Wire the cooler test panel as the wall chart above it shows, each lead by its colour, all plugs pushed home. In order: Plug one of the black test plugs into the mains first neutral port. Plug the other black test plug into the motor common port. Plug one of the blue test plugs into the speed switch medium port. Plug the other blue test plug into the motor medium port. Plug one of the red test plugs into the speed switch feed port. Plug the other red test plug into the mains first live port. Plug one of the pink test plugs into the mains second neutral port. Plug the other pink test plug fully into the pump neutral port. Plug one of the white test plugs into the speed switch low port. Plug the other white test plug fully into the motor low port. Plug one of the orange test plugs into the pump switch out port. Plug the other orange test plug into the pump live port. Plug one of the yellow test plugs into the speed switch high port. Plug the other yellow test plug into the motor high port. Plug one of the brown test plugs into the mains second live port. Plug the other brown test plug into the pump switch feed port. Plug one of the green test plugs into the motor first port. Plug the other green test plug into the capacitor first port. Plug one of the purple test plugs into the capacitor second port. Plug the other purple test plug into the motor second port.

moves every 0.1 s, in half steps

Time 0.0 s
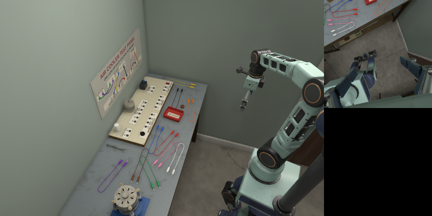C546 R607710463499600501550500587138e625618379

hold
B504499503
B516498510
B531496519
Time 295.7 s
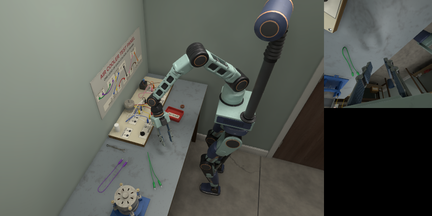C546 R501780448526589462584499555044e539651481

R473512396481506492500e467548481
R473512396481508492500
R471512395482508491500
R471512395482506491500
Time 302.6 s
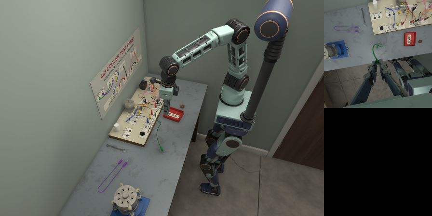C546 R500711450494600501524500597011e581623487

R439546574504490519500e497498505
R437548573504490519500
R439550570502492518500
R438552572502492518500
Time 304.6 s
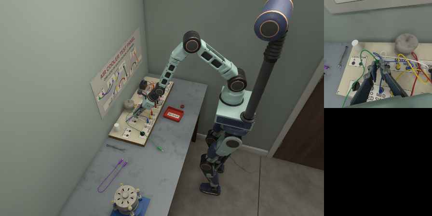C546 R449783509438579499498500600011e535651513

R501526498499500502500
hold
hold
hold
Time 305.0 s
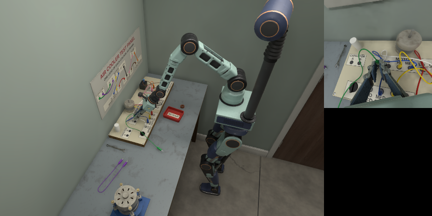C546 R449786509438578499498500600011e533653514

R499508497
R501514496
R501516496
R499512497
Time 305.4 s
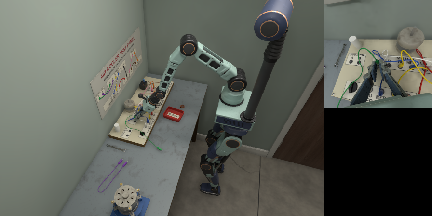C546 R449789508438578499498500600011e531655514

R500512500
R500512500
hold
R500502500499500497500
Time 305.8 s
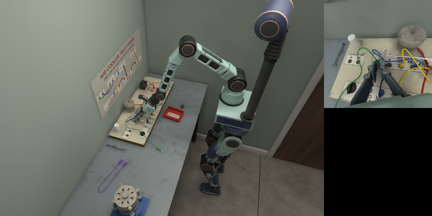C546 R449791508438578499498500600011e530657514

R500502500
hold
hold
R502510501500500500500
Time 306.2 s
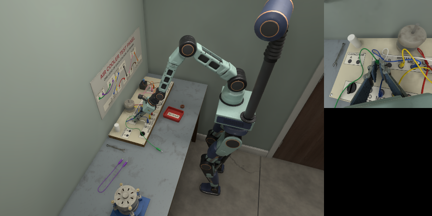C546 R449790508438579499498500600011e530656514

R503516499
R503520499
R504520501
R506524499
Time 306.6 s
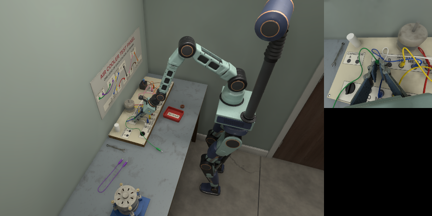C546 R449792508437578499498500600011e529658514

R507524500
R507524500
R507526500
hold
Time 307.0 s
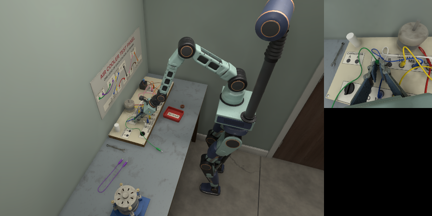C546 R450793508436577499498500600011e529659514

R504526501
hold
R503526499
R504526501
R504524501
R503516499
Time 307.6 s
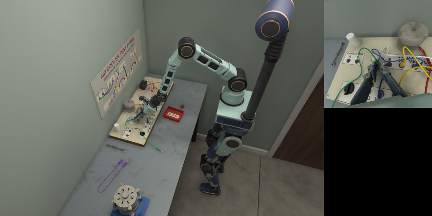C546 R449793508436577499498500600011e529659514

R502506501
R500502500
R500498500
hold
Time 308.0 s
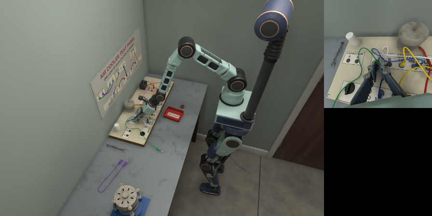C546 R449793508438579499498500600011e529658514

hold
R500498500500500500511
hold
hold
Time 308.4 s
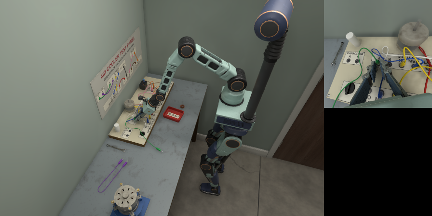C546 R449793508438579499498500600021e529658514

hold
R503488499
R509464501
R514442500
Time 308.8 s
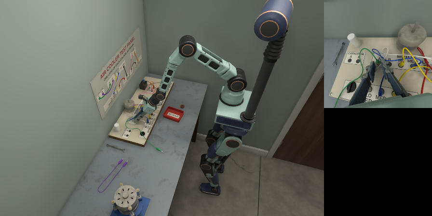C546 R450789508438579499498500600022e531655514

R519430501
R527426506501502496500
R546432514500506486500
R561448521499510476500
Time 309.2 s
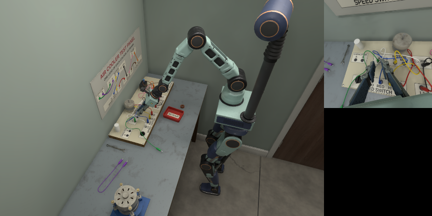C546 R457774510442581500501500600022e543642512

R571466528498514470500
R577476529498516467522
R578480528499518466500
R570486518497516465500
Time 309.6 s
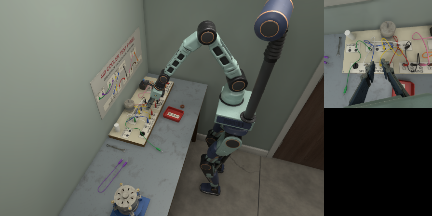C546 R473767515462592504512500599029e553633505

R560494504495516463500
R549500487495516463500
R540506469494514462500
R530512455493512464500
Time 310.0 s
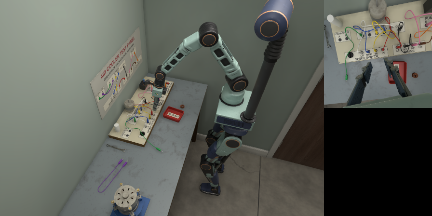C546 R484767513488599503523500597044e553634500

R522518445492512466500
R516522432490512465500
R509526422490512465500
R503530413489512466500
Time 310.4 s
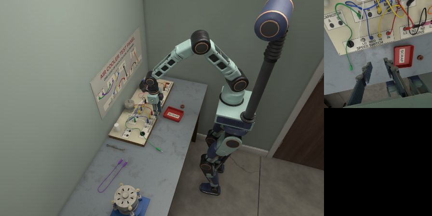C546 R488771498514599496531500595044e542643496

R498534405488512468500
R495534403486510467500e440580475
R494536400486510467500
R494536397485512468500
